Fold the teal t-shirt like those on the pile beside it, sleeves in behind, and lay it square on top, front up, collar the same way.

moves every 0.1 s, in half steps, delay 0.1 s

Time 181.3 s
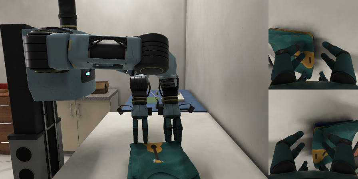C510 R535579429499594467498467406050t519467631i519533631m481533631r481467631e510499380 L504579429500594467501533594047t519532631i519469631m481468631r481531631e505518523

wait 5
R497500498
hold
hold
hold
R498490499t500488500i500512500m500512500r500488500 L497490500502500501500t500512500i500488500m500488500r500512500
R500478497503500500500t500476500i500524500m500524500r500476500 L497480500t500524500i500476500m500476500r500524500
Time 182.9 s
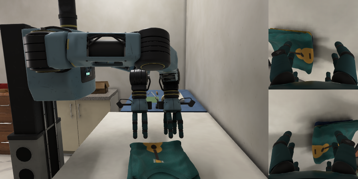C510 R536572429499596472499472404112t519435631i519565631m481564631r481435632e511495376 L503572431499596472501528596112t519565631i519435631m481435631r481564631e507514522

R506434495506500502500 L489434502506500502500
R506432495 L487434501504500501500
R506432492 L487434501
R506434492502500501500 L486436500
R507434490 L486436500502500501500
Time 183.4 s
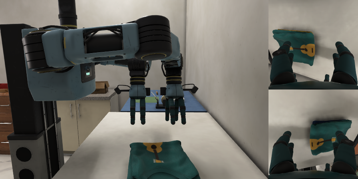C510 R537558428498597477499477403112t519434631i519566631m481566631r481434631e510488372 L502558431498597477501523597112t519566631i519434631m481434631r481566631e510507520

R506434487502500501500 L484434498
R509434484503500500500 L484434498504500501500
R509434484 L482436497e509462484
R512436484 L481436496
R509440484 L481440496
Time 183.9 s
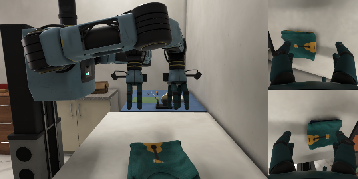C510 R539544426498598479499479402112t519434631i519566631m481566631r481434631e509482368 L499544431497598478501522598112t519566631i519434631m481434631r481566631e512501518

R509446484 L482446497
R506456487503500500500 L484456498503500500500
R507466490 L487466498
R502480494 L490480498
hold
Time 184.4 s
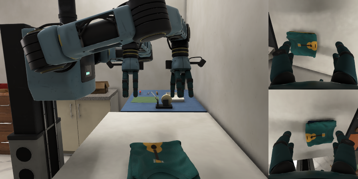C510 R541533423498598480499480402112t519434631i519566631m481566631r481434631e507478366 L495533431498598480501520598112t519566631i519434631m481434631r481566631e513494515

R498496499
hold
hold
hold
L498498499
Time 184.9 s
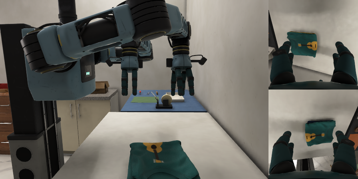C510 R542532422498598480499480402112t519434631i519566631m481566631r481434631e507477366 L495532431498598480501520598112t519566631i519434631m481434631r481566631e513494514

hold
hold
hold
hold
hold
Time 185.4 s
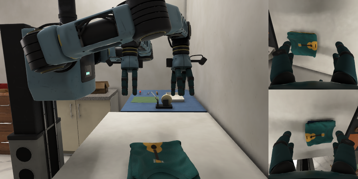C510 R542532422498598480499480402112t519434631i519566631m481566631r481434631e507477366 L495532431498598480501520598112t519566631i519434631m481434631r481566631e513494514

done
